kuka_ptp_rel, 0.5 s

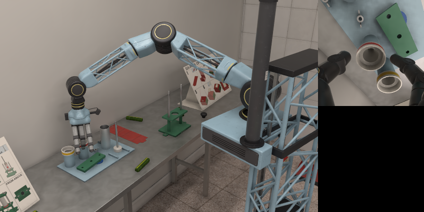R joints -14 67 52 76 -53 62 -86, 665 542 884, 0 1 -100, -93 36 1, 76, tips 0 -51 176, 30 124 157, 0 48 178, -30 124 157. Torso joints 534. Base. Camera -696 1162 1729, 70 -57 -42, -64 -77 -1

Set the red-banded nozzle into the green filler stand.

PTP_REL {A1 -0.13, A2 0.21, A3 -0.22, A4 0.02, A5 -0.11, A6 -0.29, A7 0.11}
GRIP(68.0)
SET_thumb({thumb_x 0.0, thumb_y 5.3, thumb_z 0.0})
SET_middle({middle_x 0.0, middle_y -5.1, middle_z -0.1})
